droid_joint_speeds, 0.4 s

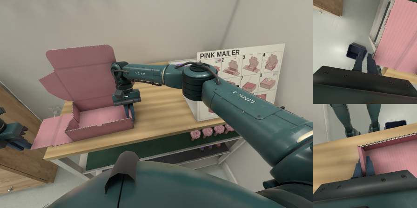R joints 80 -5 -97 45 -72 98 -133, 456 28 895, -47 -3 -88, -6 100 -1, 8. L joints 68 76 -84 94 84 -75 22, 419 455 868, 0 0 -100, 7 -100 0, 14. Torso joints 414. Base. Head -11 47. Camera 107 -16 1342, 67 -14 -73, -20 -98 0

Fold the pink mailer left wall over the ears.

[0.00, 0.00, 0.00, 0.00, 0.00, 0.00, 0.00, 1.00, 0.00, -0.02, 0.01, 0.04, -0.02, -0.01, 0.06, 1.00, 0.000, 0.000, 0.000, 0.000, 0.00, 0.00]
